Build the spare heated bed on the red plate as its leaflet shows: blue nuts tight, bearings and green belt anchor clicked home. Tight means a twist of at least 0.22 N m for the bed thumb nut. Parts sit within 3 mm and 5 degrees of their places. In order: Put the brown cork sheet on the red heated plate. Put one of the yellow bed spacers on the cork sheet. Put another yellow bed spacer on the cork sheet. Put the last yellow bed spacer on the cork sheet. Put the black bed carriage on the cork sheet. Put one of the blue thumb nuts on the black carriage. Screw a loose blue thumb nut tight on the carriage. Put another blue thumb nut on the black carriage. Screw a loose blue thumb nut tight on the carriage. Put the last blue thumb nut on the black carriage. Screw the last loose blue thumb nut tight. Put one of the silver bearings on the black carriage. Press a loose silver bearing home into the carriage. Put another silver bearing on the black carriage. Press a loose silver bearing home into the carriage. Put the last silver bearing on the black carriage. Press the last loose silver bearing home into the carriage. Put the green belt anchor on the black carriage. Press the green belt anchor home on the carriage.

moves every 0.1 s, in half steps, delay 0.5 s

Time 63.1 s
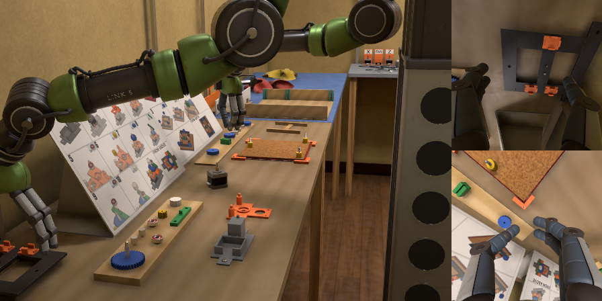C516 R502584604500600500550500413022t500480646i512519646m488519646e585513546 L408594445500600500404500527122t500571646i512431647m488431647e508511449

L502534500
hold
hold
Lt500497500i500503500m500504500
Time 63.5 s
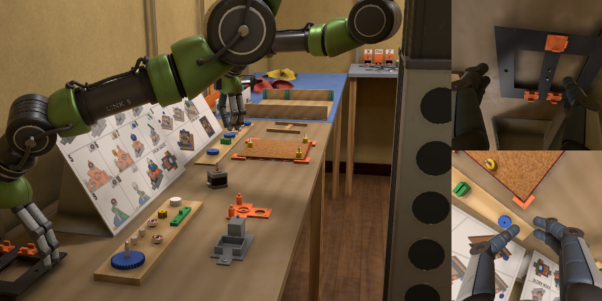C516 R502584604500600500550500413022t500480646i512519646m488519646e585513546 L408601445500600501404500527122t500571646i512431647m488431647e505511448

Lt500489500i500511500m500512500
Li500511500
Lt500499500i500501500m500501500
Lt500490501i500506501m500507501
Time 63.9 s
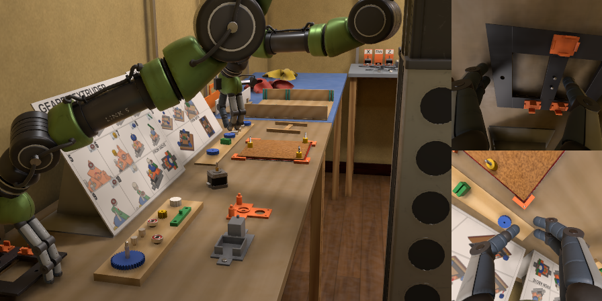C516 R502584603500600500550500413022t500480646i512519646m488519646e585513546 L409607445500600501404500527122t500571646i512431647m488431647e501509448

Lt500477502i500515502m500516502
Lt500468500i500524501m500524501
Lt500471500m500524501
Lt500471500i500525501m500526501
